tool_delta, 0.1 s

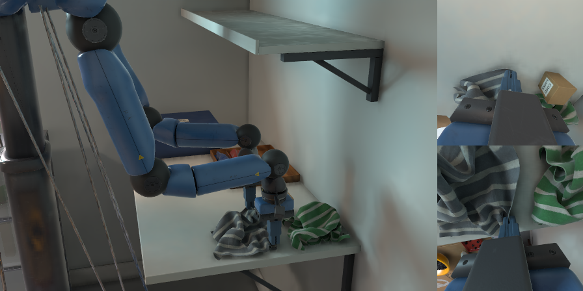R 145 680 1084, 3 100 1, 97 -3 22, 2. L 89 668 1263, 3 100 1, 97 -4 22, 2. Base. Camera 709, 0 35 94, 100 1 0

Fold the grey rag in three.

R505496484496500500498 L507498489496500500498 B500500500
